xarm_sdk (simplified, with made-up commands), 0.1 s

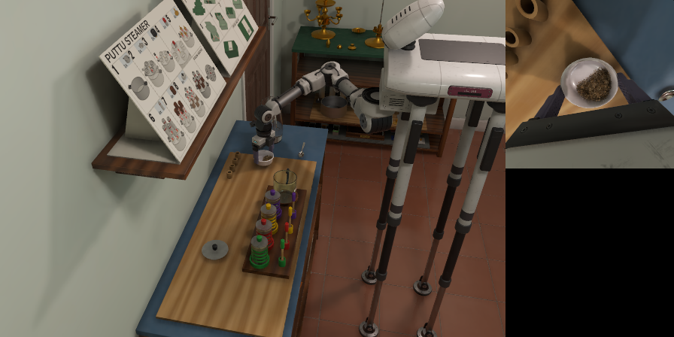R 709 -76 833, 1 1 -100, -49 -87 -1, 94. Base. Camera 353 1681 2113, 18 -78 -60, -98 -21 -2
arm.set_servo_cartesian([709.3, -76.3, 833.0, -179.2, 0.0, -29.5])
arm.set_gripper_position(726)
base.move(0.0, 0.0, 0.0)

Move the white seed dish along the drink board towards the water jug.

arm.set_servo_cartesian([709.8, -76.4, 825.6, -179.7, 0.4, -28.8])
arm.set_gripper_position(662)
base.move(0.1, 0.2, 0.0)
